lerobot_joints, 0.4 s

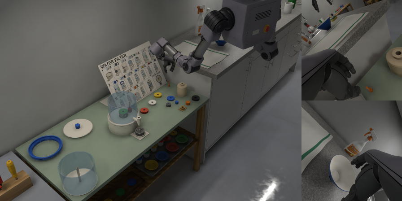R joints -5 15 133 0 -80 0, 444 -350 316, 20 -25 -95, 98 7 18, 96, tips 15 -12 123, 26 105 124, 5 106 125, -16 106 122, -40 102 103. L joints 20 5 84 43 -101 -82, 484 205 141, 0 0 -100, 0 100 0, 31, tips 15 -24 125, 23 -70 125, 5 -69 126, -11 -40 66, -27 -38 59. Torso joints 561. Base. Camera -1104 1380 1245, 69 -44 -57, -55 -83 -3
{"right_j1.pos": -5.2, "right_j2.pos": 15.1, "right_j3.pos": 133.1, "right_j4.pos": -0.1, "right_j5.pos": -79.8, "right_j6.pos": 0.2, "right_grip.pos": 100, "right_thumb_x.pos": 15.0, "right_thumb_y.pos": -12.1, "right_thumb_z.pos": 123.1, "right_index_x.pos": 25.9, "right_index_y.pos": 105.4, "right_index_z.pos": 124.4, "right_middle_x.pos": 5.0, "right_middle_y.pos": 106.3, "right_middle_z.pos": 125.3, "right_ring_x.pos": -16.1, "right_ring_y.pos": 106.2, "right_ring_z.pos": 121.7, "right_little_x.pos": -39.7, "right_little_y.pos": 102.0, "right_little_z.pos": 103.2, "left_j1.pos": 19.6, "left_j2.pos": 5.1, "left_j3.pos": 83.8, "left_j4.pos": 42.8, "left_j5.pos": -101.1, "left_j6.pos": -82.1, "left_grip.pos": 32, "left_thumb_x.pos": 15.3, "left_thumb_y.pos": -24.0, "left_thumb_z.pos": 124.5, "left_index_x.pos": 22.6, "left_index_y.pos": -70.3, "left_index_z.pos": 125.4, "left_middle_x.pos": 5.0, "left_middle_y.pos": -69.0, "left_middle_z.pos": 125.6, "left_ring_x.pos": -11.3, "left_ring_y.pos": -40.0, "left_ring_z.pos": 66.0, "left_little_x.pos": -27.1, "left_little_y.pos": -37.9, "left_little_z.pos": 59.2, "t1.pos": 560.9, "forward.pos": 0.0, "left.pos": 0.0, "turn_left.pos": 0.0}

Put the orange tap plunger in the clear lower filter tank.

{"right_j1.pos": -5.2, "right_j2.pos": 15.1, "right_j3.pos": 133.1, "right_j4.pos": -0.1, "right_j5.pos": -79.8, "right_j6.pos": 0.2, "right_grip.pos": 100, "right_thumb_x.pos": 15.0, "right_thumb_y.pos": -12.0, "right_thumb_z.pos": 123.1, "right_index_x.pos": 25.9, "right_index_y.pos": 105.4, "right_index_z.pos": 124.4, "right_middle_x.pos": 5.0, "right_middle_y.pos": 106.3, "right_middle_z.pos": 125.3, "right_ring_x.pos": -16.1, "right_ring_y.pos": 106.2, "right_ring_z.pos": 121.8, "right_little_x.pos": -39.7, "right_little_y.pos": 102.0, "right_little_z.pos": 103.2, "left_j1.pos": 20.3, "left_j2.pos": 4.4, "left_j3.pos": 72.0, "left_j4.pos": 41.2, "left_j5.pos": -92.5, "left_j6.pos": -89.4, "left_grip.pos": 18, "left_thumb_x.pos": 15.9, "left_thumb_y.pos": -35.5, "left_thumb_z.pos": 122.1, "left_index_x.pos": 22.5, "left_index_y.pos": -64.3, "left_index_z.pos": 124.3, "left_middle_x.pos": 5.0, "left_middle_y.pos": -63.0, "left_middle_z.pos": 123.9, "left_ring_x.pos": -11.3, "left_ring_y.pos": -40.0, "left_ring_z.pos": 63.7, "left_little_x.pos": -27.1, "left_little_y.pos": -37.8, "left_little_z.pos": 57.5, "t1.pos": 560.9, "forward.pos": 0.1, "left.pos": 0.1, "turn_left.pos": 0.0}
